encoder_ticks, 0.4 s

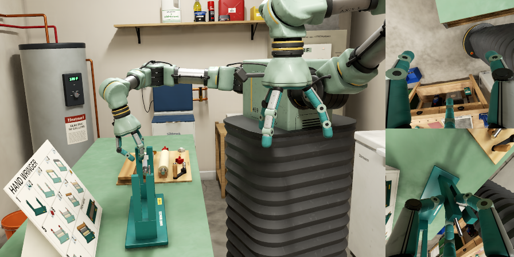R joints 97 35 -102 87 -104 107 31, 492 -188 176, -26 7 -96, -93 25 27, 27, tips 0 -20 145, 20 10 146, -20 10 146. L joints 5 125 6 119 -85 99 -94, 317 412 367, 0 0 -100, 0 -100 0, 142, tips 0 82 147, 71 -41 147, -71 -41 147. Torso joints 444. Base. Camera 747 994 539, -36 -91 -22, -93 37 -3
3147,2448,888,3041,867,3269,2400,27,0,-20,145,20,10,146,-20,10,146,2100,3470,2116,3396,1086,3176,981,142,0,82,147,71,-41,147,-71,-41,147,444,0,0,2048

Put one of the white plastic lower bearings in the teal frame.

3074,2341,805,2736,966,3425,2104,12,0,-20,146,16,9,145,-16,9,145,2102,3470,2115,3397,1086,3177,981,142,0,82,147,71,-41,147,-71,-41,147,444,0,0,2048
